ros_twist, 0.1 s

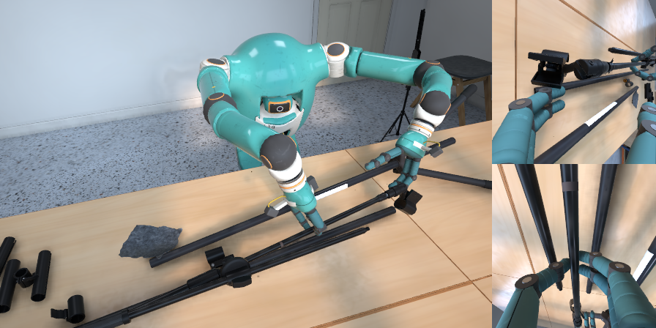R 732 -125 115, 9 35 -93, -97 -16 -16, 6, tips 0 -12 145, 12 11 146, -12 13 146. L 643 137 116, 29 -58 -76, -4 -80 60, 105, tips 0 101 129, 12 -21 146, -12 -21 147. Camera 1230 -389 697, -80 18 -58, 25 97 -6

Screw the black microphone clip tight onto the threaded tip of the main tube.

right_twist: {linear: {x: 0.000, y: -0.001, z: 0.000}, angular: {x: 0.00, y: 0.00, z: 0.00}}
right_gripper: {position: 0.000}
right_thumb: {thumb_x: 0.000, thumb_y: 0.000, thumb_z: 0.000}
right_index: {index_x: 0.000, index_y: 0.000, index_z: 0.000}
right_middle: {middle_x: 0.000, middle_y: 0.000, middle_z: 0.000}
left_twist: {linear: {x: 0.217, y: 0.038, z: -0.011}, angular: {x: 0.00, y: 0.00, z: 0.00}}
left_gripper: {position: 0.105}
left_thumb: {thumb_x: 0.000, thumb_y: 0.000, thumb_z: 0.000}
left_index: {index_x: 0.000, index_y: 0.000, index_z: 0.000}
left_middle: {middle_x: 0.000, middle_y: 0.000, middle_z: 0.000}
